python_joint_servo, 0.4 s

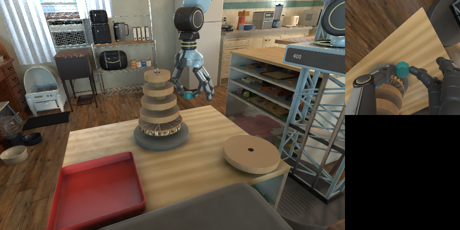R joints 58 44 46 117 -50 41 -114, 596 -203 135, 0 1 -100, -71 70 1, 32, tips 0 -29 175, 30 94 176, 0 27 177, -30 94 176. Torso joints 546. Base. Camera 962 481 431, -34 -82 -46, -91 40 -3
arm.servo_j([1.004, 0.773, 0.809, 2.048, -0.873, 0.710, -1.986])
arm.gripper.move(0.032)
arm.move_thumb(0.000, -0.029, 0.175)
arm.move_index(0.030, 0.094, 0.176)
arm.move_middle(0.000, 0.027, 0.177)
arm.move_ring(-0.030, 0.094, 0.176)
torso.move(0.546)
base.move(0.000, 0.000, 0.000)

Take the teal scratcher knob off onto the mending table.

arm.servo_j([0.870, 0.878, 0.629, 2.033, -0.991, 0.574, -1.689])
arm.gripper.move(0.018)
arm.move_thumb(0.000, -0.003, 0.164)
arm.move_middle(0.000, -0.013, 0.158)
